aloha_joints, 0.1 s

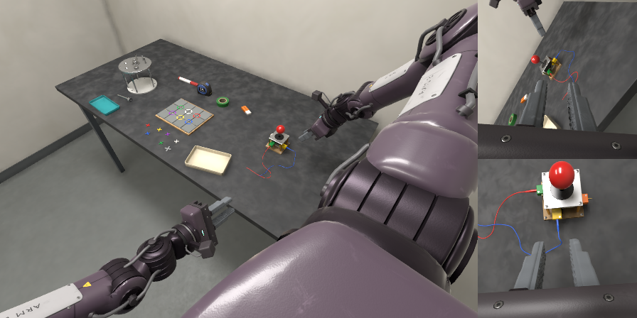R joints -8 104 -57 76 7 28 -84, 356 -690 130, 50 4 -86, 9 -100 1, 26. L joints 72 5 -126 91 22 -1 -170, 338 -273 183, 0 -97 -26, -48 23 -85, 22. Torso joints 828. Camera 107 -62 736, 44 -48 -76, -74 -67 0
[1.264, 0.082, -2.194, 1.584, 0.377, -0.009, -2.971, 0.20, -0.144, 1.822, -0.992, 1.319, 0.130, 0.482, -1.458, 0.24, 0.828]

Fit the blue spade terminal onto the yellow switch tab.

done
